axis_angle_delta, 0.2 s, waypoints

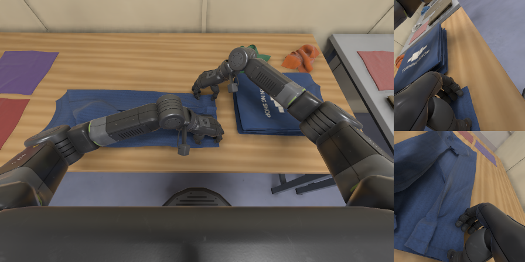R 527 -36 818, 1 2 -100, 17 99 2, 44, tips 15 17 124, 21 76 125, 4 75 125, -13 77 122, -27 78 110. L 326 -38 816, 1 -1 -100, -18 98 -1, 43, tips 15 -18 125, 21 -76 126, 4 -76 125, -12 -76 122, -28 -79 110. Base. Head 0 60. Camera 73 0 1374, 47 0 -88, 0 -100 0

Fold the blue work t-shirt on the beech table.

right position: -0.1 0.0 -0.5; rotation: -0.19 0.94 0.28 0.2; gripper: 4.5; thumb: 0.0 0.0 0.0; index: -0.1 0.0 0.0; middle: 0.0 0.2 0.0; ring: 0.0 -0.1 0.0; little: 0.0 0.0 0.0
left position: 0.0 0.1 -0.3; rotation: 0.24 0.95 0.19 0.2; gripper: 4.4; thumb: 0.1 0.0 0.0; index: 0.0 0.0 0.0; middle: 0.1 0.0 0.0; ring: 0.0 0.0 0.0; little: 0.0 0.0 0.0
base: 0.0 0.0 0.0
